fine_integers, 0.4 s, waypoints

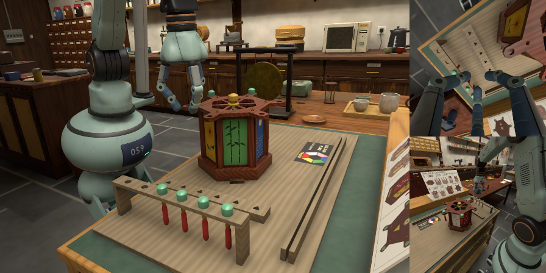R 434 -178 1059, -1 1 -100, 86 51 0, 30, tips 0 -23 147, 20 12 146, -20 11 147. Base. Camera 802 -658 1212, -53 77 -36, 84 54 -6
43443,-17795,105894,-15464,-27233,-16,3046,0,-2320,14662,2031,1193,14627,-2003,1119,14673,0,0,0

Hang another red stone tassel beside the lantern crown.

43684,-27020,103607,-15514,-27302,17,3026,0,-2316,14666,2036,1207,14622,-2014,1114,14680,-6,0,0
